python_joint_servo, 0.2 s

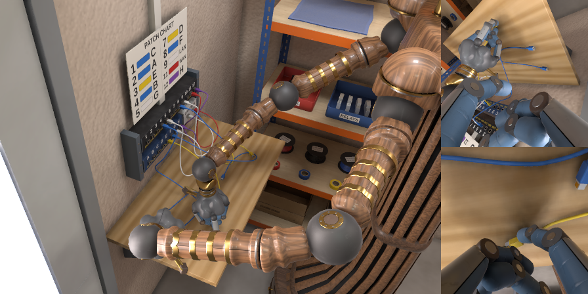R joints -25 60 -78 45 71 -79 -145, 540 332 25, -19 3 -98, -83 -53 15, 0, tips 0 20 147, 18 1 181, 0 -24 107, -22 0 179. L joints 82 87 -108 78 -44 72 82, 610 561 264, 13 -67 -73, -14 72 -68, 0, tips 0 -21 148, 20 0 179, 0 24 105, -20 0 179. Torso joints 483. Base. Camera 266 1226 1254, 22 -72 -66, -94 -34 5
right.servo_j([-0.431, 1.039, -1.355, 0.777, 1.242, -1.371, -2.529])
right.gripper.move(0.000)
right.move_thumb(0.000, 0.020, 0.147)
right.move_index(0.018, 0.001, 0.181)
right.move_middle(0.000, -0.024, 0.107)
right.move_ring(-0.022, 0.000, 0.179)
left.servo_j([1.436, 1.517, -1.885, 1.363, -0.769, 1.250, 1.436])
left.gripper.move(0.000)
left.move_thumb(0.000, -0.021, 0.148)
left.move_index(0.020, 0.000, 0.179)
left.move_middle(0.000, 0.024, 0.105)
left.move_ring(-0.020, 0.000, 0.179)
torso.move(0.483)
base.move(0.000, 0.000, 0.000)

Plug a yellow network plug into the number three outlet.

right.servo_j([-0.410, 1.051, -1.368, 0.822, 1.246, -1.388, -2.507])
right.move_thumb(0.000, 0.026, 0.140)
right.move_index(0.021, 0.001, 0.180)
right.move_middle(0.000, -0.026, 0.113)
right.move_ring(-0.020, 0.000, 0.178)
left.move_thumb(0.000, -0.026, 0.141)
left.move_middle(0.000, 0.025, 0.111)
